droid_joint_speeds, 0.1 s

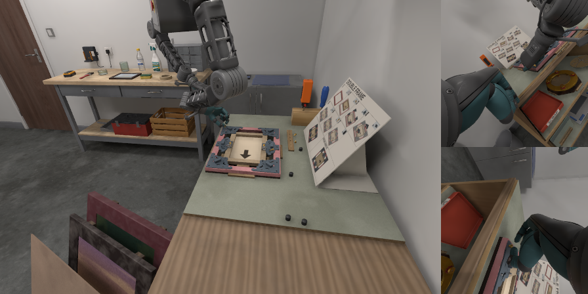R joints 12 26 -110 98 -50 -99 54, 167 -107 886, 49 -61 -62, 76 64 -3, 5, tips 18 33 106, 18 62 108, 6 43 74, -10 40 65. L joints -32 58 -54 120 -80 -16 91, 128 111 928, 20 -25 -95, -58 75 -32, 0, tips 21 -44 80, 17 -48 125, 6 -44 75, -10 -40 66. Torso joints 600. Base. Camera -170 -1098 1392, 25 82 -52, 95 -31 -5

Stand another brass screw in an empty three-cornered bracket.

[0.24, 0.45, 0.04, 0.55, 0.12, 0.28, -0.06, 0.94, 0.000, 0.000, 0.000, 0.000, 0.000, 0.000, 0.000, 0.000, 0.000, 0.000, 0.000, 0.000, 0.00, 0.00, 0.00, 0.00, 0.01, 0.00, -0.01, 1.00, 0.000, 0.000, 0.000, 0.000, 0.000, 0.000, 0.000, 0.000, 0.000, 0.000, 0.000, 0.000, 0.000, 0.000, 0.000, 0.00]
